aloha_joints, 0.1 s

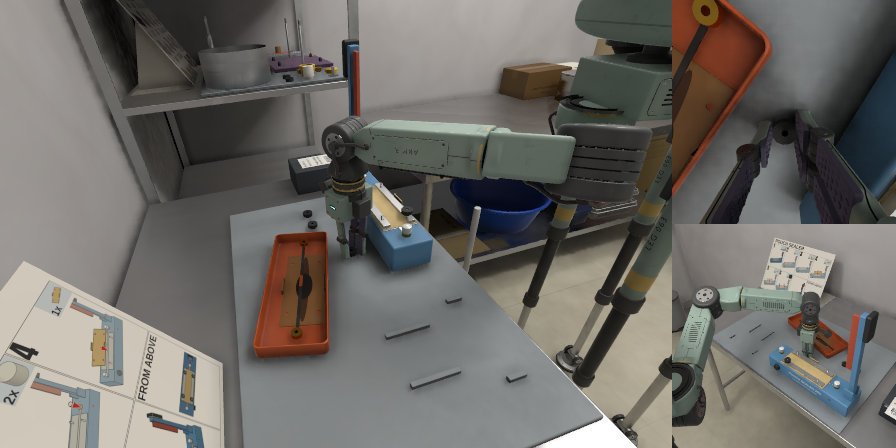R joints -61 108 92 99 72 85 14, 731 88 830, 0 0 -100, -79 -62 0, 22. Torso joints 562. Base. Camera 749 674 1281, 2 -84 -55, -100 2 -6
[-1.059, 1.890, 1.598, 1.731, 1.259, 1.491, 0.250, 0.18, 0.562, 0.000, 0.000, 0.000]

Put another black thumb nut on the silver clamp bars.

[-1.059, 1.897, 1.595, 1.729, 1.252, 1.493, 0.226, 0.00, 0.562, 0.000, 0.000, 0.000]
